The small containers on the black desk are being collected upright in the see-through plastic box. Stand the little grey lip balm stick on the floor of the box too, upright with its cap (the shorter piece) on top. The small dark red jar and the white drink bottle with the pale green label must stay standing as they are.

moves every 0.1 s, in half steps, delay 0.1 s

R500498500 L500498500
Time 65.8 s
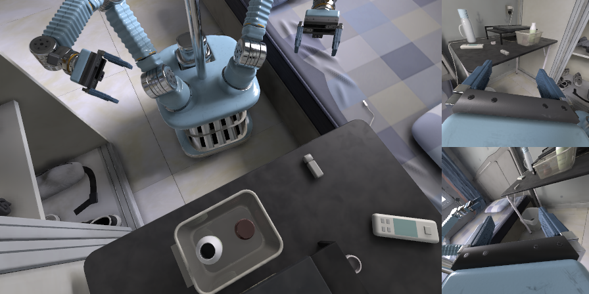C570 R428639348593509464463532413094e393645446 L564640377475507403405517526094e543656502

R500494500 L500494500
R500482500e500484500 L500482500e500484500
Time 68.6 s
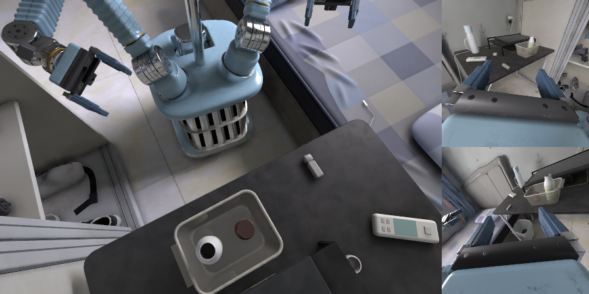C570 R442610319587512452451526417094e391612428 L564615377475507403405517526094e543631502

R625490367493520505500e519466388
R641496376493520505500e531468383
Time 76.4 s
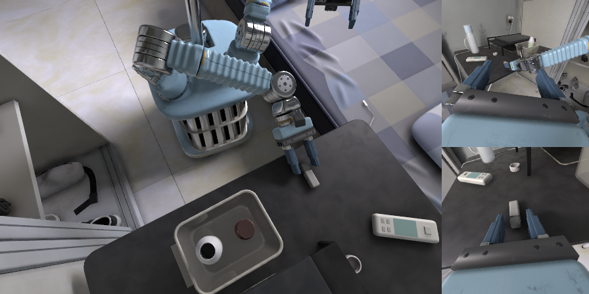C570 R555659293537542417408500460046e457614354 L564615377475507403405517526094e543631502

hold
R499496502500502500473
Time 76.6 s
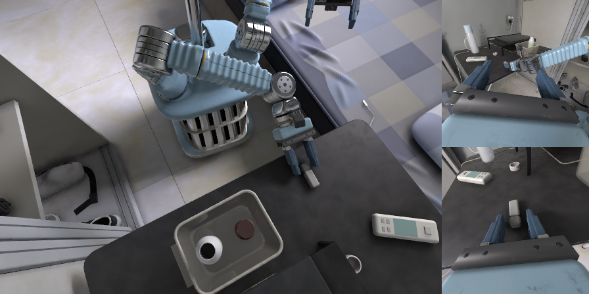C570 R555659293537542417409500460046e457614354 L564615377475507403405517526094e543631502

hold
hold
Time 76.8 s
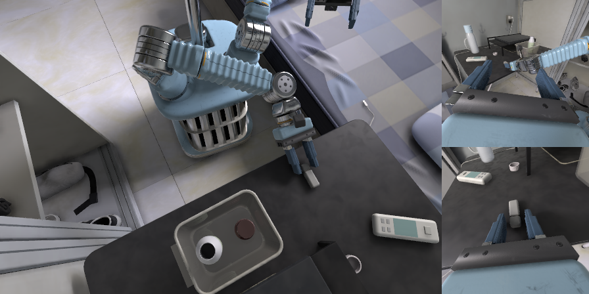C570 R555659293536542417408500460033e457614354 L564615377475507403405517526094e543631502

R497496501
hold
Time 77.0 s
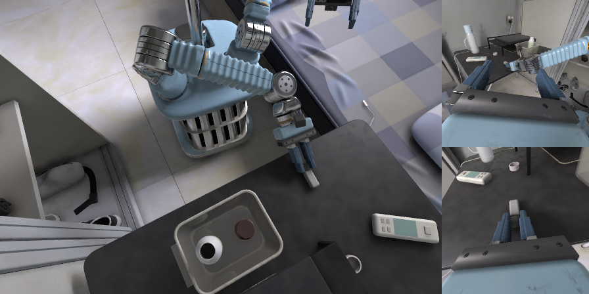C570 R555659293536542417408500460022e457614354 L564615377475507403405517526094e543631502

hold
R497492501498498499497
R497486501
R497472501500500500500
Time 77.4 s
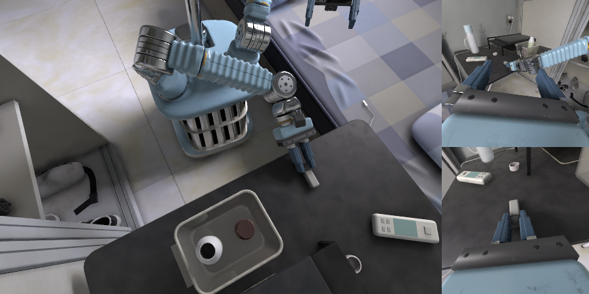C570 R555659293536542417408500460022e457614354 L564615377475507403405517526094e543631502

R497456496
R495448493
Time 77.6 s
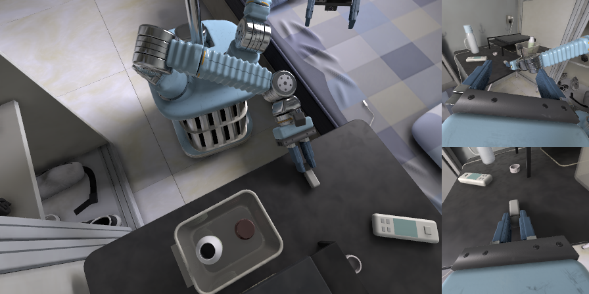C570 R555656293536542417408499460022e456613355 L564615377475507403405517526094e543631502

R494452490
R493464492
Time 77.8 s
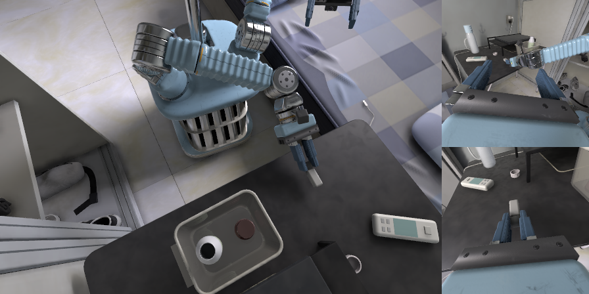C570 R555652292536542417408499460022e456613355 L564615377475507403405517526094e543631502

R496480495
hold
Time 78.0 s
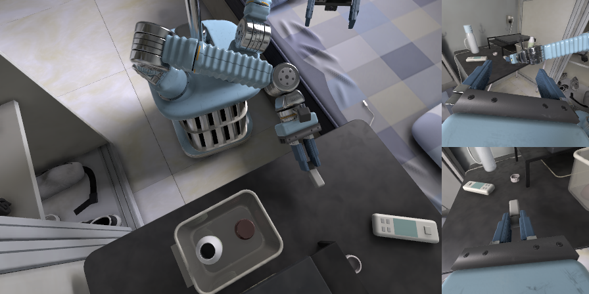C570 R554648291536542417408499460022e455613355 L564615377475507403405517526094e543631502

hold
hold
hold
